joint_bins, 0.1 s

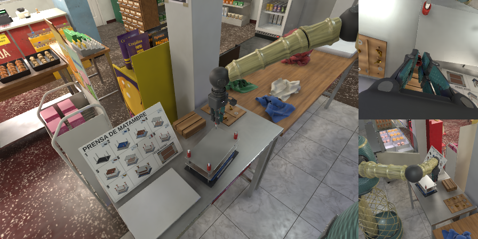R joints 107 49 56 106 96 68 52, 722 -259 1050, -1 0 -100, -1 100 0, 12. Torso joints 826. Base. Camera 275 301 1722, 59 -43 -69, -65 -76 -8

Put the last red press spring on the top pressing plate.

128 128 128 128 127 127 128 0 128 128 128 128
